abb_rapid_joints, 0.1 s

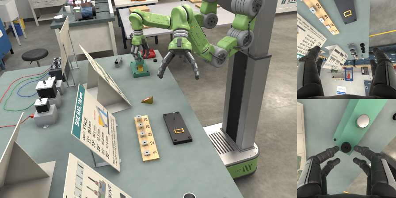R joints -3 0 88 21 127 138 -75, 554 -175 131, 1 0 -100, -91 -42 0, 36, tips 18 -26 146, 18 26 146, -18 26 146, -18 -25 146. L joints 14 9 51 87 87 151 54, 535 436 284, 30 57 -77, -88 47 0, 126, tips 18 74 147, 18 -74 147, -18 -74 147, -18 74 147. Torso joints 755. Base. Camera 851 1256 737, -18 -82 -54, -96 27 -8
T_ROB_R: MoveAbsJ [-2.7,-0.4,87.8,20.9,127.3,138.1,-74.8], vmax, fine, tool0;
T_ROB_R: g_MoveTo 35.7;
T_ROB_R: Set_thumb [18.4,-25.9,146.3];
T_ROB_R: Set_index [18.4,25.8,146.3];
T_ROB_R: Set_middle [-18.4,25.5,146.4];
T_ROB_R: Set_ring [-18.4,-25.4,146.0];
T_ROB_L: MoveAbsJ [14.3,9.1,51.1,86.7,86.6,150.6,54.1], vmax, fine, tool0;
T_ROB_L: g_MoveTo 126.1;
T_ROB_L: Set_thumb [18.4,74.0,146.6];
T_ROB_L: Set_index [18.4,-74.1,146.5];
T_ROB_L: Set_middle [-18.4,-74.1,146.5];
T_ROB_L: Set_ring [-18.4,74.1,146.5];
Set_torso [755.0];
Set_base [0.0,0.0,0.0];

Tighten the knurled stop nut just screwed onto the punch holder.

T_ROB_R: MoveAbsJ [-2.0,-2.3,89.2,22.0,126.2,139.6,-105.6], vmax, fine, tool0;
T_ROB_R: g_MoveTo 35.4;
T_ROB_R: Set_thumb [18.4,-26.0,146.3];
T_ROB_R: Set_index [18.4,26.3,146.5];
T_ROB_R: Set_middle [-18.4,25.5,146.2];
T_ROB_R: Set_ring [-18.4,-25.6,146.1];
T_ROB_L: MoveAbsJ [14.3,9.0,51.6,86.3,86.6,150.5,54.2], vmax, fine, tool0;
Set_torso [754.1];
